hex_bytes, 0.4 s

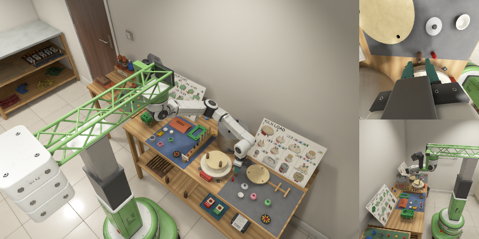R 324 1419 948, 0 100 1, -46 0 -89, 33. Base. Camera 2305, -3 71 71, 100 4 0

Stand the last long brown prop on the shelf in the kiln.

7FD8008D07F3826801A6B800800800
